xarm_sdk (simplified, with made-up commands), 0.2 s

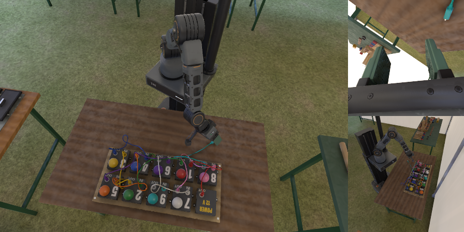R 297 388 172, -20 57 -80, -33 -81 -49, 56. Base. Camera 785 444 1058, -46 -27 -84, -54 84 3
arm.set_servo_cartesian([297.4, 387.7, 171.6, -148.5, 20.1, -10.0])
arm.set_gripper_position(505)
base.move(0.0, 0.0, 0.0)

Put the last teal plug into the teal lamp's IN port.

arm.set_servo_cartesian([282.5, 379.6, 156.9, -152.9, 33.4, -12.3])
